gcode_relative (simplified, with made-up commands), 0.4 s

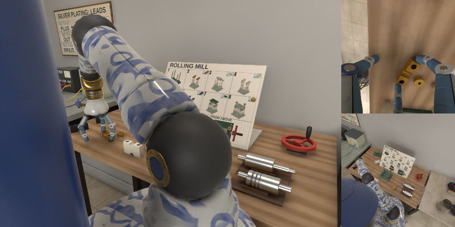R 324 548 26, 0 0 -100, 94 -35 0, 90, tips 0 -54 147, 45 26 147, -46 26 147. Base. Camera -167 -131 383, 77 54 -33, 56 -83 -4

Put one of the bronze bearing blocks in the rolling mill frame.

G91 G1 X-0.3 Y0.0 Z-4.2 A0.0 B0.0 C0.0 S81.6
M100 (thumb) 0.0 -0.9 0.0
M100 (index) -1.8 -1.2 0.0
M100 (middle) 1.4 0.0 0.0
